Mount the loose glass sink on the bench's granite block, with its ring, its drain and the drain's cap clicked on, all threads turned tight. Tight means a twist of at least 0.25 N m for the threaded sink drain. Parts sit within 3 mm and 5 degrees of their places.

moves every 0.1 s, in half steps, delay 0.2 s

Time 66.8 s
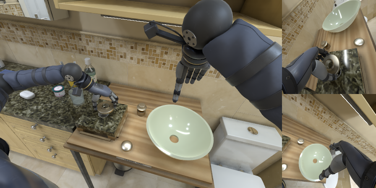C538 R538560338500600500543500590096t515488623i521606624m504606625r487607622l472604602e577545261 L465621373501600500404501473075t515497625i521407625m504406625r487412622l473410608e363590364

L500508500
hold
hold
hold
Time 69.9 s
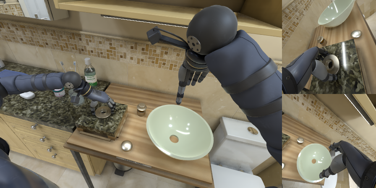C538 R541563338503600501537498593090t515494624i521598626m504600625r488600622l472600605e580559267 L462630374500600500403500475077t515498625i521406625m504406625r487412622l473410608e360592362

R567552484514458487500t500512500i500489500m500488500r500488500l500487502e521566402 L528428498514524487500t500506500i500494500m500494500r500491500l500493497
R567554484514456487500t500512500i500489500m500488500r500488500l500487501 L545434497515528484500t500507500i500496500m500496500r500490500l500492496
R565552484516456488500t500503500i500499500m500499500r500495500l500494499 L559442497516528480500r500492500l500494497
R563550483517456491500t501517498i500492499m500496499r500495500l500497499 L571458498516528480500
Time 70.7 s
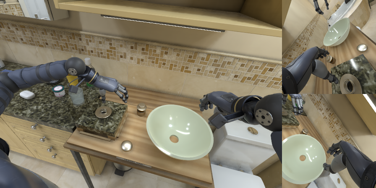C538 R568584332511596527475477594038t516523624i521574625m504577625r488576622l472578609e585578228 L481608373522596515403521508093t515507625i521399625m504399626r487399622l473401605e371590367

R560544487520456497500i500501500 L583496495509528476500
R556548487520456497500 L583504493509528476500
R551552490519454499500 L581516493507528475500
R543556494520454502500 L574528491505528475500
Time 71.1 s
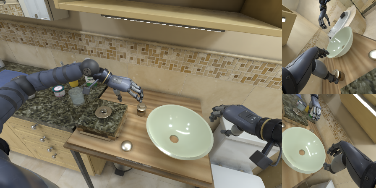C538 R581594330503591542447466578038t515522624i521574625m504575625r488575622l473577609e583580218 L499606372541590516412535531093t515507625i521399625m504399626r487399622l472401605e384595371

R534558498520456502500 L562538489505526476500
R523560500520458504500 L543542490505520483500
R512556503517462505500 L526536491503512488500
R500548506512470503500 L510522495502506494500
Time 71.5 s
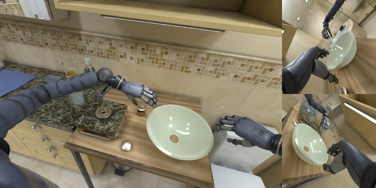C538 R590603329489584552428457555040t515520624i521574625m504575625r488575622l473577609e584584223 L514610370557582510425546547093t515507625i521399625m504399626r487399622l472401605e396606370

R491536508506480500500
R493518504
R496504501500498500500
hold
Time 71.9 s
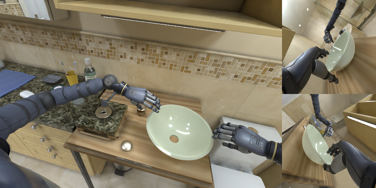C538 R591615330472577557419449529040t515520624i521574625m504575625r488575622l473577609e585591233 L520616369563577507433550554093t515507625i521399625m504399626r487399622l472401605e400612368

hold
R497506503t500504500i500496500m500496500r500495500l500496500e500494500 L504506499t500497500i500504500m500504500r500503500l500504502e499498502
R494514505i500495500m500495500l500495500 L507514498t500489500i500512500m500511500r500511500l500511504e502500501
R493518504t500504500i500495500m500495500r500495500l500495500 L509518497i500512500m500511500r500511500l500511504
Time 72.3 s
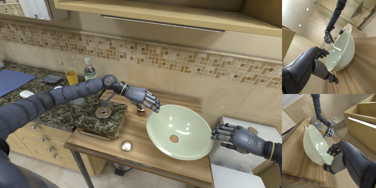C538 R590616330471577556419449528040t515520624i521574625m504575625r488575622l473577609e585591233 L519616369563577507433550554093t515507625i521399625m504399626r487399622l472401605e399612368

R490520505t500504500i500496500m500496500r500497500l500496500 L510520495t500491500i500511500m500512500r500511500l500509502
R490520505t500509498i500496499m500498499r500498500 L510520495t500490500i500511500m500512500r500511500l500513500
R490518505t500501500i500499500m500499500l500499500 L508518494t500490500i500511500m500512500r500512500l500512500
R491516503t500506499i500496500m500498500 L507516496t500491500i500511500m500512500r500512500l500511500
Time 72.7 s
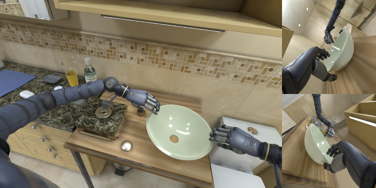C538 R589619331471577556418449528029t515525624i521569625m504569625r488569622l472571609e585591233 L521619368563577507433550554069t515496625i521413626m504411626r487411622l472413609e401612367

R493514504t501514496i500491498m500495499 L507516496t500491500i500512500m500513500r500512500l500505500
R493514504t500502500i500499500m500499500 L507516496t500491500i500506500m500506500r500506500l500504500
R493516504t499493502i500504501m500502501 L506516495t500490500i500505500m500505500r500506500l500503500
R493516504t499488503m500503501 L506516495t501491498i500507499m500504499
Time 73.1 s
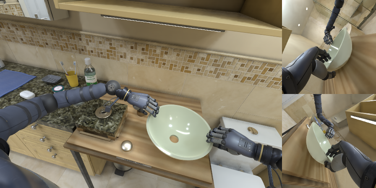C538 R587623332471578556418449528021t515531623i521565625m504567625r488568622l472570609e585592233 L523622367563577507433550554045t515486625i521425626m504425626r487424622l472426609e402615366

R493514504t500494501 L507516496t500497500i500502500m500502500
R493514504i500501500 L507514496t500491498i500505499m500503499
R493514504 L507514496t499500500i500498500m500499500
R491516503 L507514496
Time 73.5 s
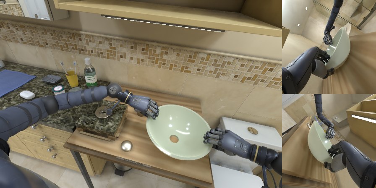C538 R586626333471577556419449528025t515527624i521566625m504567625r488568622l472570609e585594234 L524626366563577507433550554025t516474624i521434625m504433625r487432622l472430609e403616366

R491516502 L506514495
R493514502 L506516495
R494514505 L507516496
R493514504 L507514498
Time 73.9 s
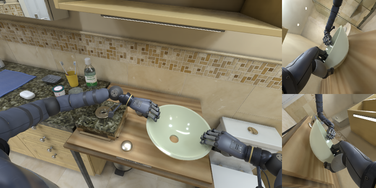C538 R584630334471577556418449528026t515527624i521567625m504568625r488568622l472570609e585595234 L526629365563577507433550554025t515473624i521433625m504432625r487432622l472430609e404618365

R493514504 L505512497
L503508497
hold
hold
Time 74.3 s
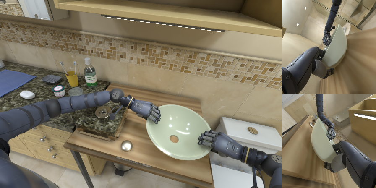C538 R583633335472578556419449528026t515527624i521567625m504568625r488568622l472570609e584596234 L528633365563577507433550554026t515473624i521433625m504432625r487432622l472430609e405620364

hold
R500500500t500504500i500495500m500495500r500495500l500495500 Lt500496500i500504500m500505500r500506500l500505500
hold
Rt500504500i500495500m500495500r500495500l500495500 Li500504500m500505500r500506500l500506500
Rt500503500i500494500m500495500r500495500l500495500 Lt500497500i500505500m500505500r500506500l500506500
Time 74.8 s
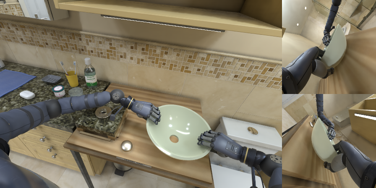C538 R582633335472577556419449528022t515528624i521565626m504565626r488566622l472567609e584596234 L528633365563577507433550554022t515472624i521435625m504435625r487435622l472433609e406620364

Rt500503500i500499500m500495500r500495500l500495500 Lt500497500m500505500r500506500l500506500
Rt500503500m500494499r500494500l500495500 Li499500500m500505500r500506500l500506500
Rt500504500m500499499r500494500l500495500 Lt500497501i500499500m500505500r501501499l500506500
Rt500504500r500497500l500495500 Lt500497501m500501500l500506500
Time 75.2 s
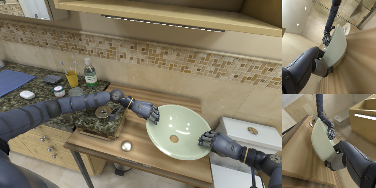C538 R582633335471577556419449528014t515532624i521562626m504560626r488560622l472562609e584596234 L528633365563577507433550554014t515468624i521438626m504440625r487441622l472439610e406620364

Rt500504500r500500499l500495500 Lt500496500l501501499
Rt500504500l501500500 Li500501499m500502499l501501499
R502502501500500500500t501514495i500491497m500496498r500496498l501500500 Lt502483494i499510497m501507497r500502499l501502499
Rt503529486i499482493m500491496r501495498 Lt504468485i499518494m501511495r500504499
Rt505539476i499476489m501487494r501493497l501497499 Lt506459476i499523491m501515493r500506498l501504499
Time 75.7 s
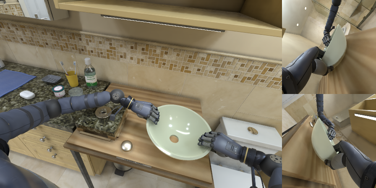C538 R582633335472577557418450528009t515537625i521562626m504560625r487558622l472557610e584596234 L528633364563577507433550554010t515465625i521438625m504442626r488442621l472443609e406620364

Rt505537478i499477490 Li499521491
R500490500t505537478i501477490l501496499 L498490501t505460477i498522490r501506498l501504499
R498472499 L498472501
R487452502l500496499 L486452506498498499500l501504499
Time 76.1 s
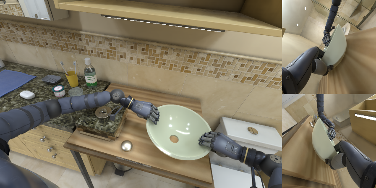C538 R582633335472577557418450528005t516539623i519560625m505559625r487557621l472557609e584596235 L528633364563577507433550554006t516462624i520440625m503443626r487443621l472443610e406620364

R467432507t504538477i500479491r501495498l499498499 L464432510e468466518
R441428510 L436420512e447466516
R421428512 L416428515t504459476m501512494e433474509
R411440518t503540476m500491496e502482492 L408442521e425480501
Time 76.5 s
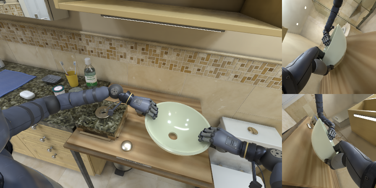C538 R580628336471578556418450528005t517538624i518558624m505557624r488556621l472556609e585594233 L525628366562578506432549554004t518463624i516443624m503445625r488444621l472445609e403616366

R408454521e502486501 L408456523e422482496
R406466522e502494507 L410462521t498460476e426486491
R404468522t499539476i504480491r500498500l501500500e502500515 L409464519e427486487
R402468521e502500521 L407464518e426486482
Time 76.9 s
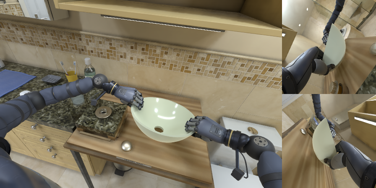C538 R561616341472578556418450528004t520538624i516557624m504556624r488554620l472555608e585591232 L505617372562578507432550554002t523462624i516444624m503447625r488447620l473447609e388612366

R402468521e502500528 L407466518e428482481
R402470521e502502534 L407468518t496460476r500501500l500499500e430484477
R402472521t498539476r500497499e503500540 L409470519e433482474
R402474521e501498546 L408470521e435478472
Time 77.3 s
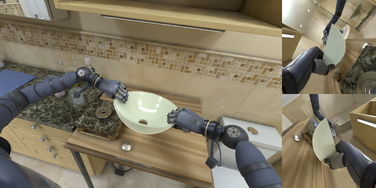C538 R541612346472578556418450528004t519538624i516557624m504556624r488554621l473555608e585591236 L486612377562578507432550554002t522462624i516444624m503447625r488447620l473447609e372609362

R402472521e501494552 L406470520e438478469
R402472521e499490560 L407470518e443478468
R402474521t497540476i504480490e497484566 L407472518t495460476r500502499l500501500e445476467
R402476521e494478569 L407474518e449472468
